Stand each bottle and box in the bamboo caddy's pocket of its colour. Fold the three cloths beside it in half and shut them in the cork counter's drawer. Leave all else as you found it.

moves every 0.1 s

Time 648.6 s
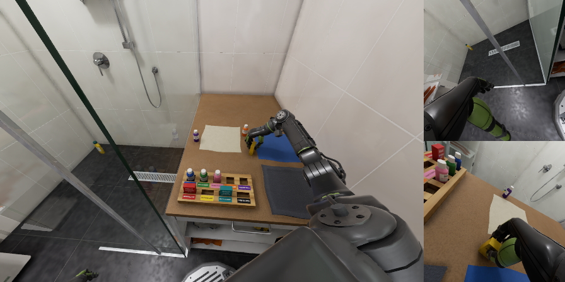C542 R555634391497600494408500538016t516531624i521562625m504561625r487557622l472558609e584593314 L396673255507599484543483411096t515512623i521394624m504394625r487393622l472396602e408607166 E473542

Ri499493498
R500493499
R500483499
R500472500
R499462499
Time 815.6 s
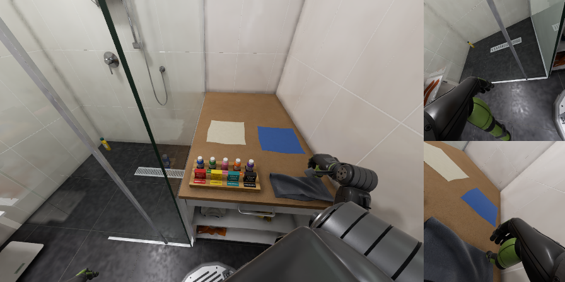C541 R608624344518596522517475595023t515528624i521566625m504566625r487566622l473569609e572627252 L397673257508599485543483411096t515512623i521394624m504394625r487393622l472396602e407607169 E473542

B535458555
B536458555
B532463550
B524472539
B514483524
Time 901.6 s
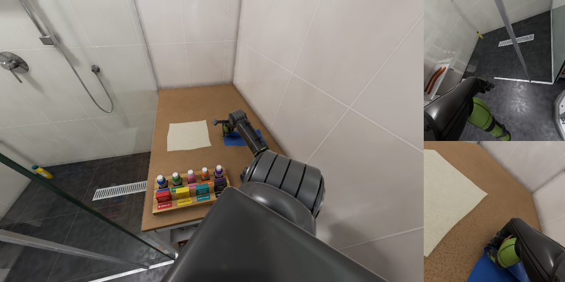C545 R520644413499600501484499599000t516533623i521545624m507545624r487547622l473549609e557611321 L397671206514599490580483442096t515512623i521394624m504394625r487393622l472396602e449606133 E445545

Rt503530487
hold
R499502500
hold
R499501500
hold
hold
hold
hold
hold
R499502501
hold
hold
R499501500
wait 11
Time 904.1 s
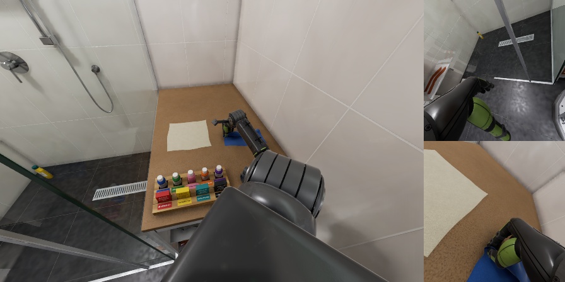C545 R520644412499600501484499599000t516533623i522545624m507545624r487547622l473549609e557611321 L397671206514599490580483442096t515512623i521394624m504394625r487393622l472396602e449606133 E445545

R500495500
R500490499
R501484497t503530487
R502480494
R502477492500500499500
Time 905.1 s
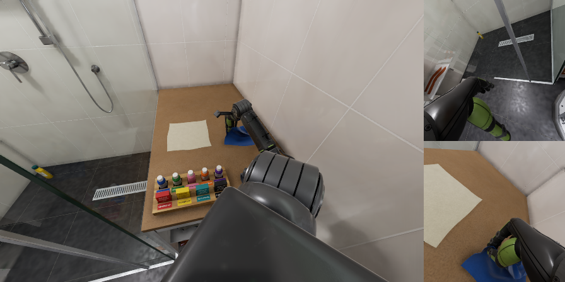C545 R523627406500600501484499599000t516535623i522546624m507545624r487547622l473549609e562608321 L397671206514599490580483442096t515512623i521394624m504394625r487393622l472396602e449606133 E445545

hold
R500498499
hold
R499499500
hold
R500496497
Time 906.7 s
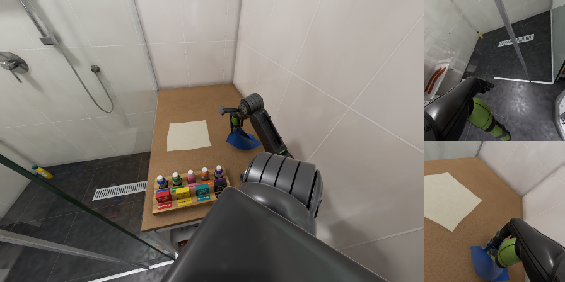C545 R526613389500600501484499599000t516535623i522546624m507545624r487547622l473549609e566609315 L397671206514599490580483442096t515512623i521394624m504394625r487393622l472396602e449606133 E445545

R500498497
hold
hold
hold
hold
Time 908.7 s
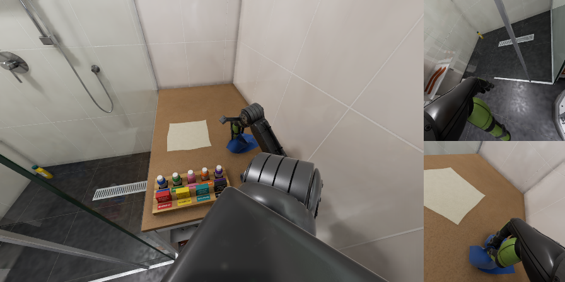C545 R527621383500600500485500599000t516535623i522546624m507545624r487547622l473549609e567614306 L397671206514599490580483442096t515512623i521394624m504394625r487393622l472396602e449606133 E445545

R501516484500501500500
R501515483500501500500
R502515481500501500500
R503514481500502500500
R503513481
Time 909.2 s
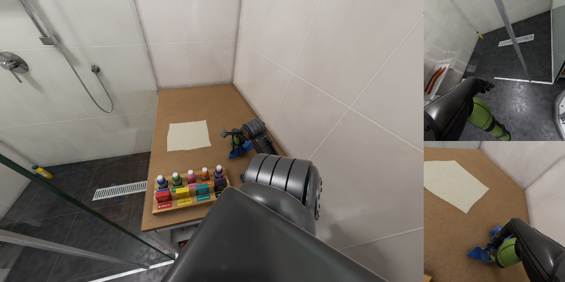C545 R528630374499600501488499599000t516535623i522546624m507545624r487547622l473549609e567618293 L397671206514599490580483442096t515512623i521394624m504394625r487393622l472396602e449606133 E445545

R502513481499502500500
R502513480499502500500
R502513480500502500500
R503512481500502500500
R503512481500502500500e503498474
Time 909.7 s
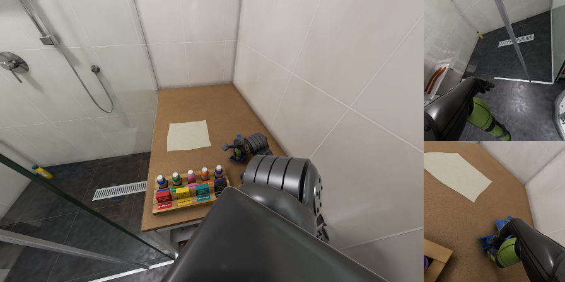C545 R530637363499600500491500600000t516535623i522546624m507545624r487547622l473549609e567619278 L397671206514599490580483442096t515512623i521394624m504394625r487393622l472396602e449606133 E445545

R502509485e506495479
R501506490e507494487
R500503496e505496494
hold
R499500501
hold
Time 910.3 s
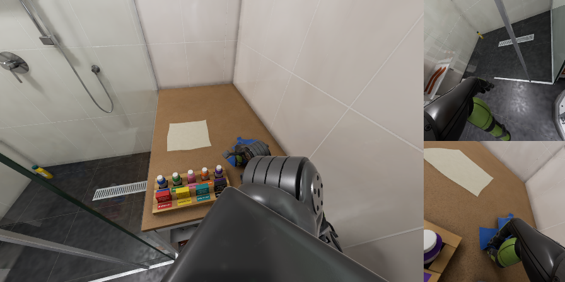C545 R531640358499600500492500600000t516535623i522546624m507545624r487547622l473549609e569617271 L397671206514599490580483442096t515512623i521394624m504394625r487393622l472396602e449606133 E445545

hold
hold
hold
R500500501
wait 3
Rt503526489i497487493m498494496r500502500l499502500
Rt501512496i499502500m498505500r500510501l498508501
Rt499495500i500517501m498520501r499522502l498521501
Rt499488502i499522501m500524502r500516500l501520500
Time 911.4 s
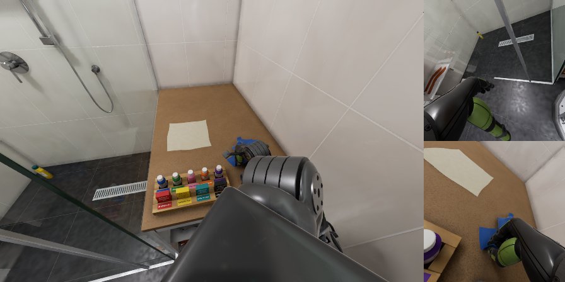C545 R531640358499600500492500600000t515538622i522552625m504552624r487558623l471559610e569617271 L397671206514599490580483442096t515512623i521394624m504394625r487393622l472396602e449606133 E445545

Rt499484503i499520500m500519501r501508499l502514499
Rt500491501i499510500m500508500r501505498
Rt500497500
hold
hold
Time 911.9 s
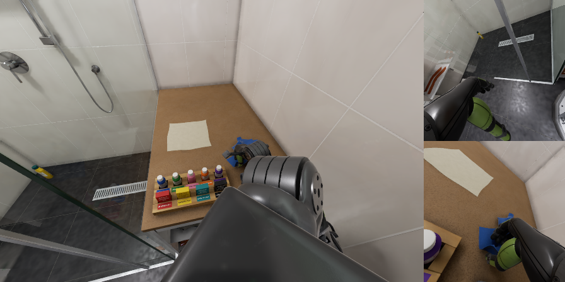C545 R531640358499600500492500600032t515523624i521570625m504570625r488570621l473573610e569617271 L397671206514599490580483442096t515512623i521394624m504394625r487393622l472396602e449606133 E445545

hold
Ri500499500
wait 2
R500490501t500493500i500508500m500508500r500508500l500508500
R501479503500500499500
R506471509t500494500
R512470516499498499500
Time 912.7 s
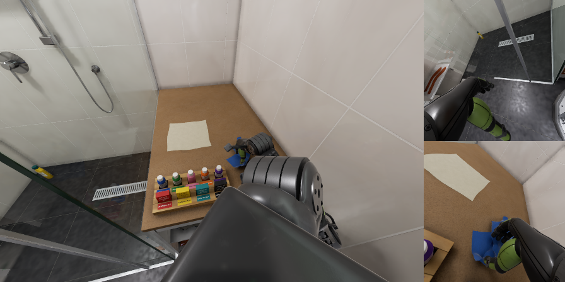C544 R533631360500600500492500600046t515517624i521577625m504578625r488578621l472580610e571616277 L397671206514599490580483442096t515512623i521394624m504394625r487393622l472396602e449606134 E445545

R518472523499497499500
R521475528500496500500
R523477530500496500500
R524480531500496500500
R524486532500496500500
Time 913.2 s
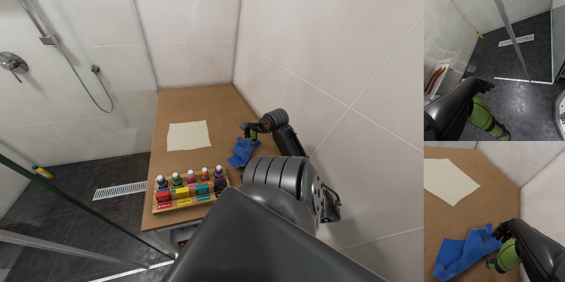C545 R546618375500600500484500599047t515516624i521578625m504578625r488578621l472580610e578609292 L397671206514599490580483442096t515512623i521394624m504394625r487393622l472396602e449606133 E445545

R525492534500496500500
R526496535500497499500
R525498535501497499500
R525499536501497500500
R525500534500497500500
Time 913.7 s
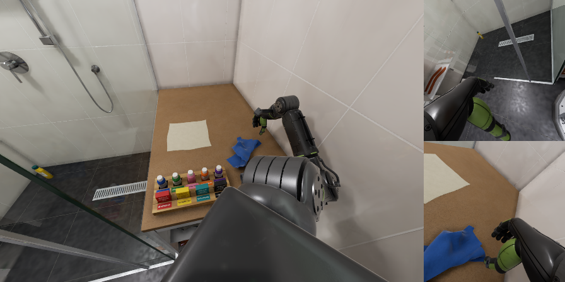C545 R561617394500600499478501598047t515516624i521578625m504578625r488578621l472580610e580602304 L397671206514599490580483442096t515512623i521394624m504394625r487393622l472396602e448606133 E445545

R520499527501497499500
R513499518501498499500
R506499508
hold
hold
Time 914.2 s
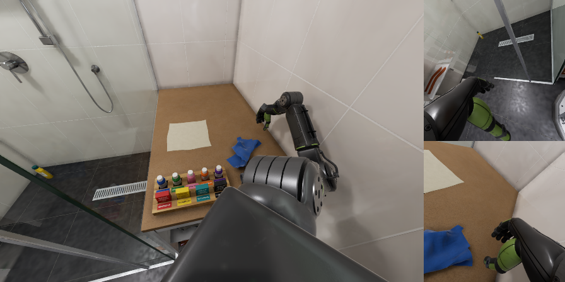C545 R566617401500600500475500597047t515516624i521578625m504578625r488578621l472580610e581599310 L397671206514599490580483442096t515512623i521394624m504394625r487393622l472396602e448606133 E445545

hold
hold
hold
R498499500
R498499499
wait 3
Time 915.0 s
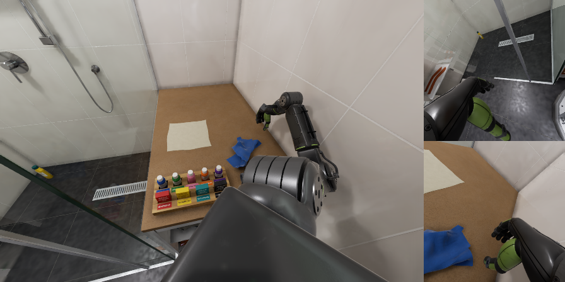C545 R566617401500600500476500597047t515516624i521578625m504578625r488578621l472580610e581599310 L397671206514599490580483442096t515512623i521394624m504394625r487393622l472396602e448606133 E445545

R496500499501497499500t500504500i500498500m500499500r500496500l500495500
R493502497501493498500t501515498i500493499m500496499
R490504495502489496500t500506500i500497500m500499500
R488506494502487495500t501515497i500492499m500495499
R488506494502486495500t500495501i500500501m500498501r500499500
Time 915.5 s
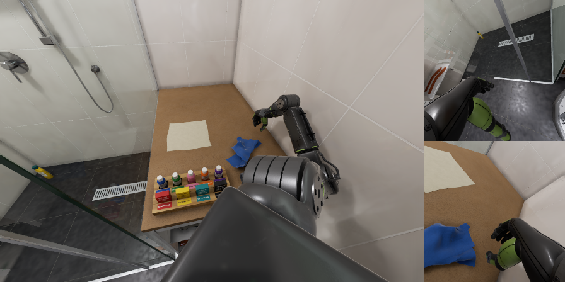C545 R562620399506600503459500591028t516530623i521570625m504574625r488574621l472576610e581599308 L397671206514599490580483442096t515512623i521394624m504394625r487393622l472396602e448606133 E445545

R488505494503486495500
R488506494503486496500
R490507495503486496500
R492509496502485496500
R493510496502485497500
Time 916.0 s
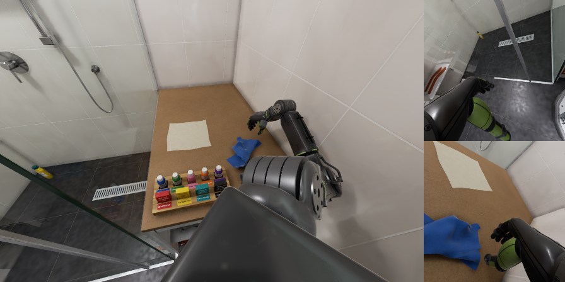C545 R557624397513599511435500576037t515521624i521573626m504574626r488574621l472576610e582600306 L397671206514599490580483442096t515512623i521394624m504394625r487393622l472396602e448606133 E445545

R495511497501485498500
R498512498501485499500
R499513499501485499500
R499513499501486499500
R499510499501488499500
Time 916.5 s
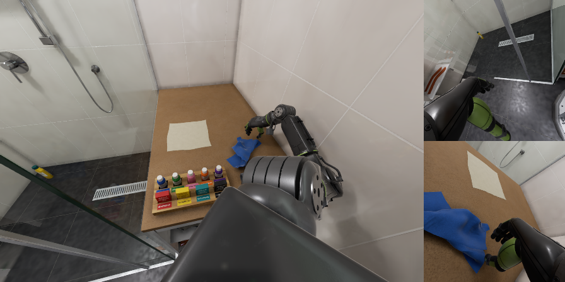C545 R557631396511598517417500556037t515521624i521573626m504574626r488574621l472576610e582600305 L397671206514599490580483442096t515512623i521394624m504394625r487393622l472396602e448606133 E445545

R499507499501492500500
R499503499500496500500
hold
hold
hold
R498503499500499500500
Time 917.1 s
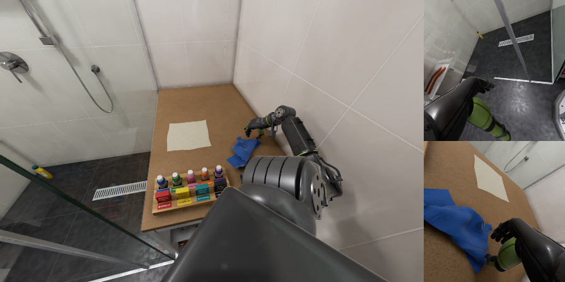C545 R557633396510598518414500551037t515521624i521573626m504574626r488574621l472576610e582600305 L397671206514599490580483442096t515512623i521394624m504394625r487393622l472396602e448606133 E445545

R497508497500497500500
R496513495500496499500
R496516494501495499500
R497514495500496500500
R497509497500497500500
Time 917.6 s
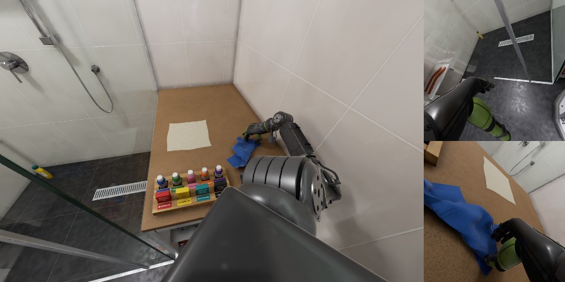C545 R555640393509598518410500544037t515521624i521573626m504574626r488574621l472576610e581602304 L397671206514599490580483442096t515512623i521394624m504394625r487393622l472396602e448606133 E445545

R498503499
R499500499
hold
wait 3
R499500500
R499501500
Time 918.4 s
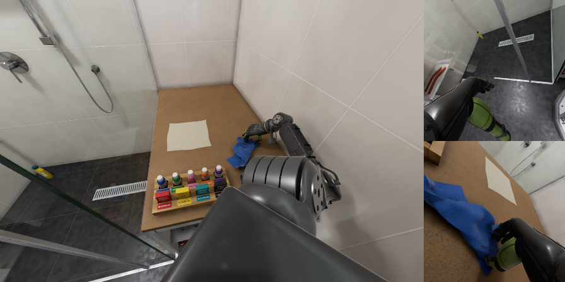C545 R555641393509598519410500544037t515521624i521573626m504574626r488574621l472576610e581602303 L397671206514599490580483442096t515512623i521394624m504394625r487393622l472396602e448606133 E445545

R499501500
R499501501
R499501501
R499501500
R499501500
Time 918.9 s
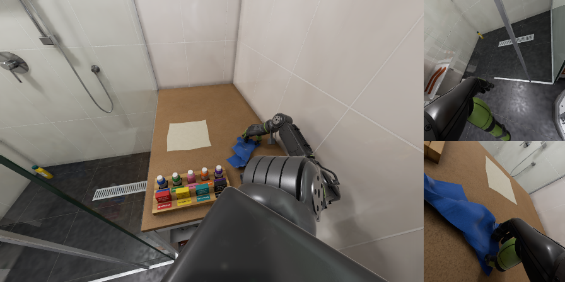C545 R555642393509598519410500544037t515521624i521573626m504574626r488574621l472576610e580603303 L397671206514599490580483442096t515512623i521394624m504394625r487393622l472396602e448606133 E445545

R499501500
R499501500
hold
R499500500
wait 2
Rt500504500i500495500m500496500r500497500l500497500
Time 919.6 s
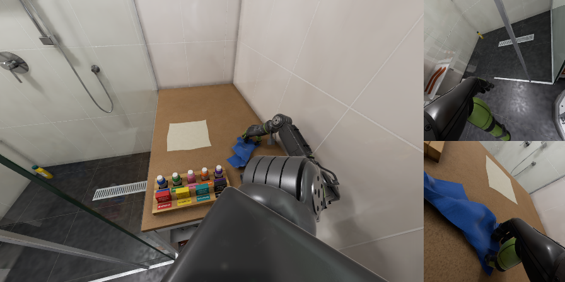C545 R555643393509598519410500544037t515521625i521573626m504573626r488573621l472575610e580603303 L397671206514599490580483442096t515512623i521394624m504394625r487393622l472396602e448606133 E445545

Rt500505500i500493500m500494500r500495500l500496500
Rt500505500i500493500m500494500l500496500
Rt500505500i500493500m500494500r500495500l500496500
Rt500504500i500493500m500494500r500495500l500495500
Rt500504500i500493500m500494500r500495500l500495500
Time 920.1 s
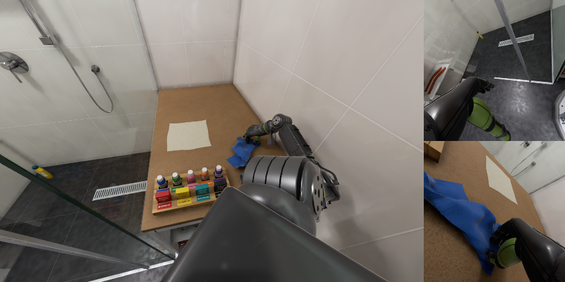C545 R555643394509598519410500544019t515529625i521562626m504563626r488565621l472568610e580603303 L397671206514599490580483442096t515512623i521394624m504394625r487393622l472396602e448606133 E445545

Rt500504500i500492499m500494499r500495500l500494500
R499500500t500505500i500492499m500494499r500495500l500494500
R499501500t499505500i500493500m500494500r500495500l500494500
R499501500t499505500i500494500r500495500l500494500
R500502500t500506499i500492498m500495500r500495500l500494500
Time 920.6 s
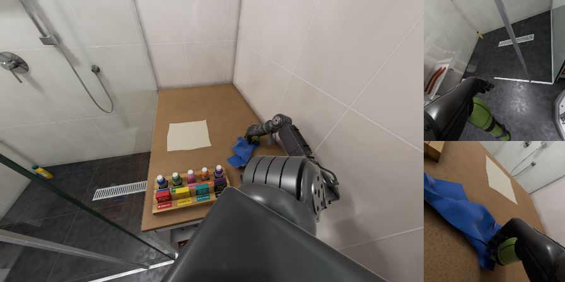C545 R555643394509598519410500544005t514534625i521553626m504555626r488558622l472559610e580603304 L397671206514599490580483442096t515512623i521394624m504394625r487393622l472396602e449606133 E445545

Rt501507500m500494500r500495500l501494500
Ri500496499r500495500l501494500
Rt501502499m500494499r500495500l500494499
Rt503514495i499492497m500495497r500493500l500495499
R499501500t504527490i498485494m500492496
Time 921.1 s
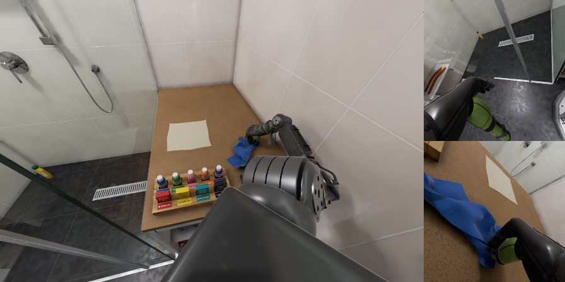C545 R556643394509598519410500544000t513536625i521551626m504551626r487549622l472550609e580603304 L397671206514599490580483442096t515512623i521394624m504394625r487393622l472396602e449606133 E445545

Rt506537482i498479490m501490494
Rt507537482i499479490
R499501500
hold
hold
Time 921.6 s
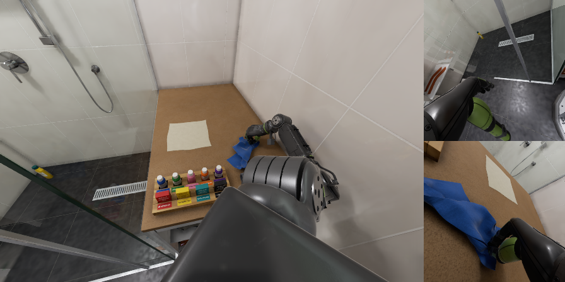C545 R555643394509598519410500544000t513538625i521550626m505552626r488547622l472549609e580603304 L397671206514599490580483442096t515512623i521394624m504394625r487393622l472396602e449606133 E445545

hold
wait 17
R500495499
R501490498
R503485497
R505481496499501500500
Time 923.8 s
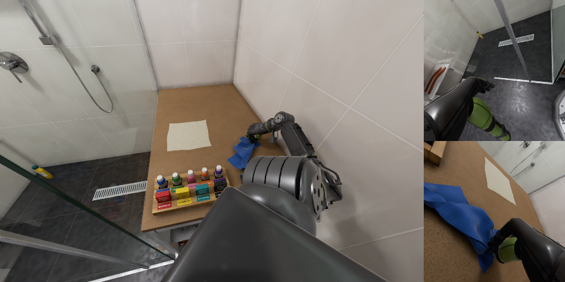C545 R557639393509598519410500544000t512539624i522550625m505552626r488547622l472549609e581602303 L397671206514599490580483442096t515512623i521394624m504394625r487393622l472396602e448606133 E445545

R506479496499506501500
R507481496499511501500
R508482495498513501500
R508483495498513501500
R506487496499511500500
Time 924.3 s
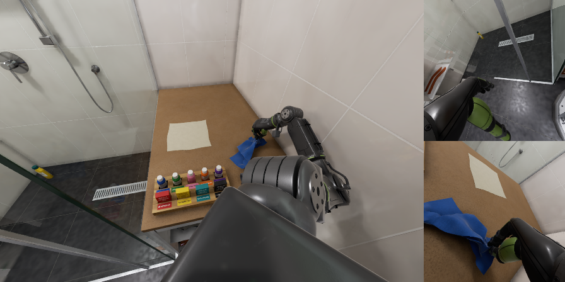C545 R562629390510598514421500561000t512539624i522550625m505552626r488547622l472549609e584600300 L397671206514599490580483442096t515512623i521394624m504394625r487393622l472396602e448606133 E445545

R504491498499508500500
R501495499
hold
hold
R499499500
R500498500500501500500
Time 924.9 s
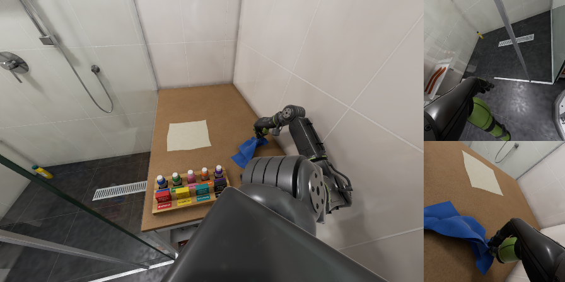C545 R562627389511599513424500565000t512539624i522550625m505552626r488547622l472549609e584600299 L397671206514599490580483442096t515512623i521394624m504394625r487393622l472396602e448606133 E445545

R501496499500504499500
R502493497501508499500
R504490496501512499500
R506488495501515498500
R508489494501516498500
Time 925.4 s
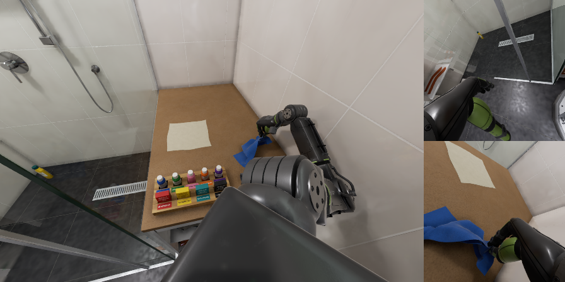C545 R566623387516598511439500579000t511539624i522549625m505552626r488547622l472549609e585601296 L397671206514599490580483442096t515512623i521394624m504394625r487393622l472396602e448606133 E445545

R508492493501516499500
R509496493501515499500
R510499492501515499500
R511503490500515500500
R512506489500514500500
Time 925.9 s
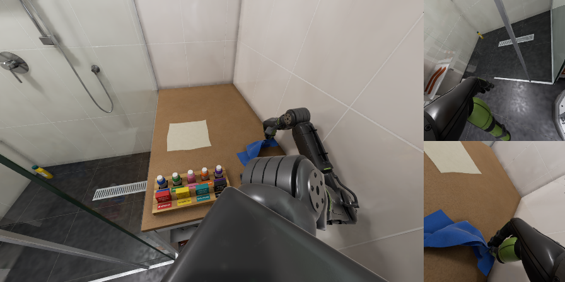C545 R572623382519598507464500593000t511539624i522549625m505552626r488547622l472549609e584603290 L397671206514599490580483442096t515512623i521394624m504394625r487393622l472396602e448606133 E445545

R512510489500514500500
R512512488499513501500
R511514488499511501500
R511514488500509500500
R509515488500507500500
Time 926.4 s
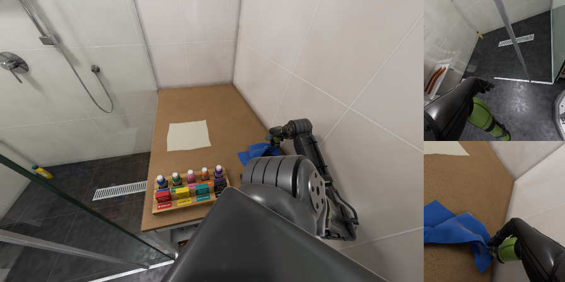C545 R578629376519598503484500599000t511539624i522549625m505552626r488547622l472549609e580608281 L397671206514599490580483442096t515512623i521394624m504394625r487393622l472396602e448606133 E445545

R509516487500506500500t508534483
R508517487500506500500
R507516488500506501500
R506512491500505501500
R504507494500503500500
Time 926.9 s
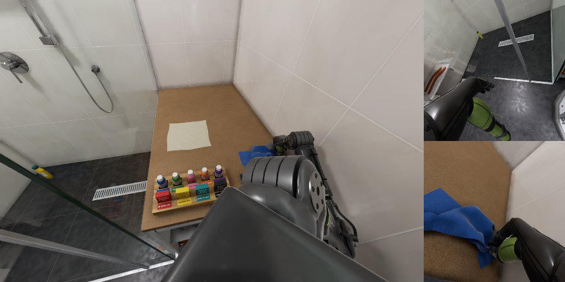C545 R583639369517598501495500600000t511539624i522549625m505552626r488547622l472549609e576612273 L397671206514599490580483442096t515512623i521394624m504394625r487393622l472396602e448606133 E445545

R501503498
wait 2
R499499500
Rt508533484i497481491r500501500
Rt506521490i499492496m500496496r499507501l499506501
Rt504499498i499508500m499510499r499515501l498515501
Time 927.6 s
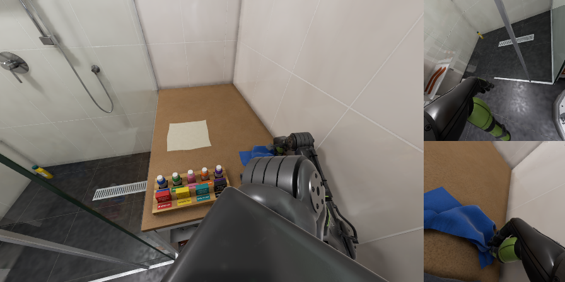C545 R583639369518598501496500600000t511540624i522549625m505553626r487549622l472550609e576612272 L397671206514599490580483442096t515512623i521394624m504394625r487393622l472396602e448606133 E445545

Rt504485500i500518500m499517500r500517500l500521501
Rt504481501i499520500m500516500r501516499l501515500
Rm500509500r501510499l501508499
Rt500495501i499506500l501504499
Ri500501500
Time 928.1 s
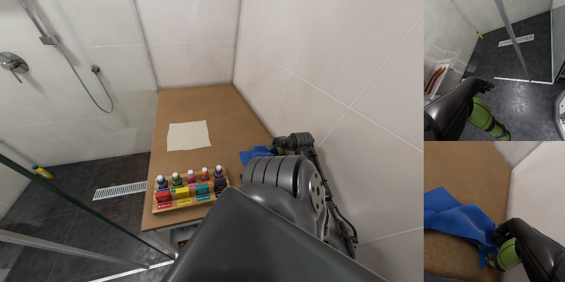C545 R583639369518598501496500600033t515523624i521571625m504570625r488570621l472571609e576612272 L397671206514599490580483442096t515512623i521394624m504394625r487393622l472396602e448606133 E445545

Ri500499500
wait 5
R500499501
hold
hold
R499498500
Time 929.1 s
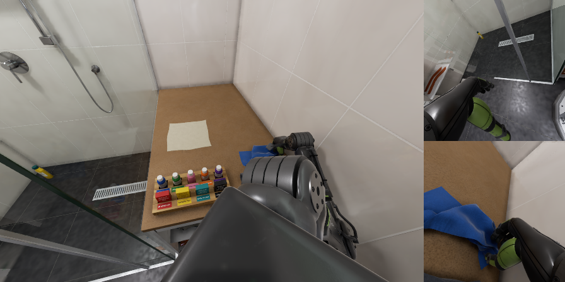C545 R583639369518598501496500600032t515524625i521570625m504570625r488570621l473573609e576612273 L397671206514599490580483442096t515512623i521394624m504394625r487393622l472396602e448606133 E445545

R498491501
R497483501500501500500
R494475501499501501500
R490469502
R485468502500500501500
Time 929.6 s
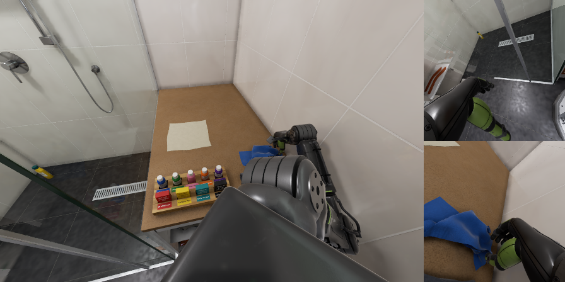C545 R581629370517599500497500600032t515524625i521570625m504570625r488570621l473573609e579609276 L397671206514599490580483442096t515512623i521394624m504394625r487393622l472396602e448606133 E445545

R482469503500500501500
R480470503500500502500
R479472503
R483478502499500501500
R488485502499500501500
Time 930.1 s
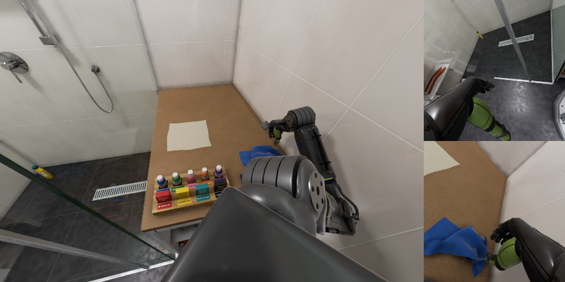C545 R571614371514599500497500600032t515524625i521570625m504570625r488570621l473573609e582606286 L397671206514599490580483442096t515512623i521394624m504394625r487393622l472396602e448606133 E445545

R493492501
hold
hold
hold
Re490510505
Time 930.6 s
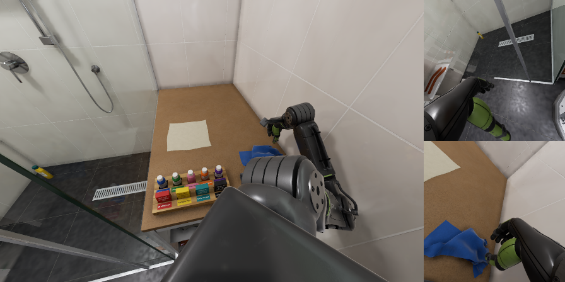C545 R570612371514599500497500600032t515524625i521570625m504570625r488570621l473573609e582606287 L397671206514599490580483442096t515512623i521394624m504394625r487393622l472396602e448606133 E445545

Re479519510
R499499501e474521513
Re473519514
Re473518514
Re473515514
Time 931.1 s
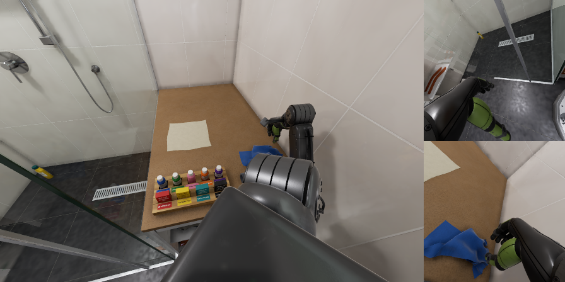C545 R570612371513599500496500600032t515524625i521570625m504570625r488570621l473573609e569616294 L397671206514599490580483442096t515512623i521394624m504394625r487393622l472396602e448606133 E445545

Re472513515
Re480509511
hold
hold
hold
